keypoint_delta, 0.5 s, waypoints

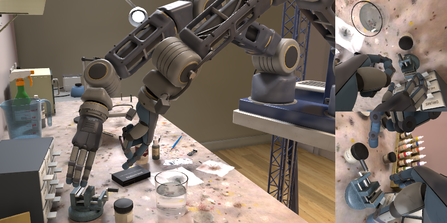R -177 303 640, -24 97 -1, 6 0 -100, 77, tips 13 -4 105, 18 85 106, 3 88 106, -10 88 102. L -109 237 616, -88 44 -16, -33 -82 -46, 0, tips 28 -66 79, 24 -92 102, 4 -34 54, -9 -32 50. Camera 396, 0 25 97, 100 0 0

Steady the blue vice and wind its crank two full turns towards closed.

R502581488497499504501499495t500495499i500503499m500500500r500500500 L500500500t500500500i500500500m500500500r500500500
